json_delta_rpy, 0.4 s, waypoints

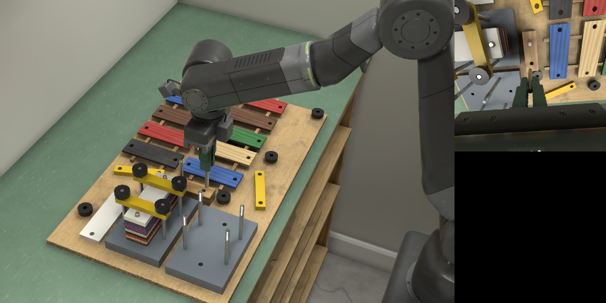R 560 39 123, 0 0 -100, 1 -100 0, 7. Base. Camera 153 911 1008, 29 -69 -66, -91 -41 3

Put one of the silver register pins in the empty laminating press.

{"arm": {"position": {"x": -62.5, "y": 69.7, "z": -0.6}, "rotation": {"roll": 0.2, "pitch": 0.3, "yaw": 0.0}, "grip": 0.00}, "base": {"forward": 0.2, "left": -0.1, "turn_left": 0.0}}
